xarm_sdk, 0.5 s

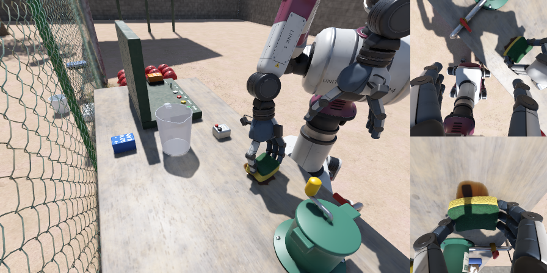R 488 -235 44, 15 24 -96, -84 55 1, 75, tips 0 -51 145, 23 41 147, 0 42 147, -23 41 147. L 453 -81 209, 0 0 -100, 0 -100 0, 126, tips 0 76 145, 23 -74 147, 0 -74 147, -23 -74 147. Camera 986 -267 466, -77 -26 -59, -34 94 4
right.set_servo_cartesian([487.9, -234.6, 44.0, 179.5, 16.1, -123.3])
right.set_gripper_position(507)
right.move_thumb(0.0, -50.9, 144.8)
right.move_index(23.0, 41.3, 146.9)
right.move_middle(0.0, 42.0, 146.8)
right.move_ring(-23.0, 41.0, 146.7)
left.set_servo_cartesian([452.9, -80.8, 208.8, 179.9, 0.0, 0.1])
left.set_gripper_position(850)
left.move_thumb(0.0, 75.7, 144.9)
left.move_index(23.0, -74.1, 146.5)
left.move_middle(0.0, -74.1, 146.5)
left.move_ring(-23.0, -74.1, 146.5)

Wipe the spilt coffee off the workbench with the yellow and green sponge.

right.set_servo_cartesian([490.6, -225.0, 25.9, 179.5, 16.2, -123.4])
right.set_gripper_position(411)
right.move_thumb(0.0, -47.2, 144.9)
right.move_index(23.0, 39.1, 146.8)
right.move_middle(0.0, 39.8, 146.8)
right.move_ring(-23.0, 39.7, 146.7)
left.set_servo_cartesian([453.3, -81.0, 208.6, 179.9, 0.1, 0.1])
